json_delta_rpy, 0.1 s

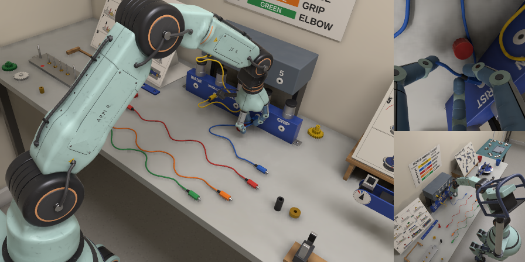R 583 -120 46, 26 0 -97, 97 1 26, 30, tips 0 -40 147, 12 7 147, -13 7 148. Base. Camera -253 -500 729, 63 44 -64, 62 -78 8

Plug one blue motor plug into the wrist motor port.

{"arm": {"grip": 0.08, "index": {"index_x": -1.6, "index_y": -1.1, "index_z": -0.1}, "middle": {"middle_x": 1.6, "middle_y": -1.2, "middle_z": -0.2}}}
